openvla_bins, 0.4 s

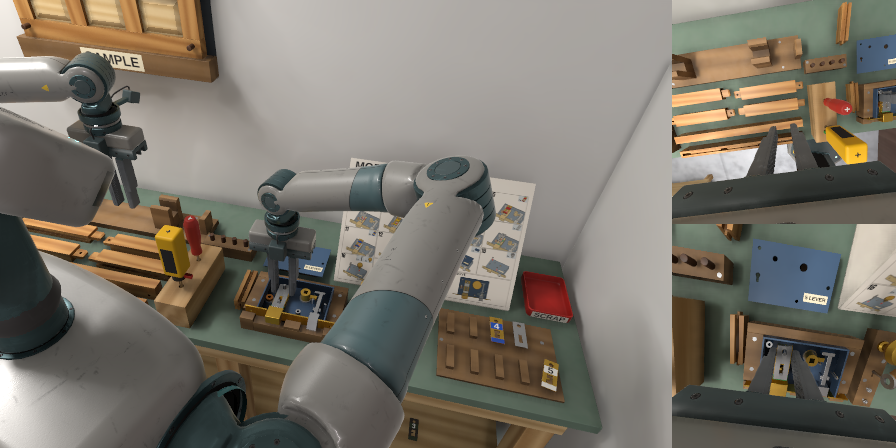R -117 141 996, -6 78 63, 98 17 -12, 29. L -440 -51 930, -5 78 63, 98 17 -13, 24. Base. Camera 805, 5 -77 -64

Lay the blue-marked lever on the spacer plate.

129 118 120 128 128 128 57 128 128 128 128 128 128 49 128 128 128
